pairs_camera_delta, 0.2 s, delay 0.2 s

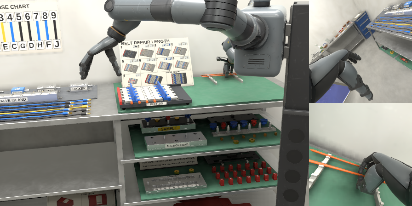R 452 -171 2347, -7 86 51, 15 -50 85, 0, tips 17 33 108, 24 52 109, 6 44 75, -13 40 67. L -185 -103 1294, 3 95 31, 100 -4 3, 96, tips 17 13 122, 29 -106 123, 6 -107 125, -18 -107 121. Base. Camera 598, -3 -95 -31

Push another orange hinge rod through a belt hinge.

R: position x=+0 y=-4 z=-2 thumb thumb_x=+0 thumb_y=+3 thumb_z=-1 index index_x=+0 index_y=-1 index_z=-1 middle middle_x=+0 middle_y=+0 middle_z=-3 ring ring_x=+0 ring_y=+0 ring_z=-3 | L: position x=+0 y=+0 z=+0 | base forward=+0 left=+0 turn_left=+0.0
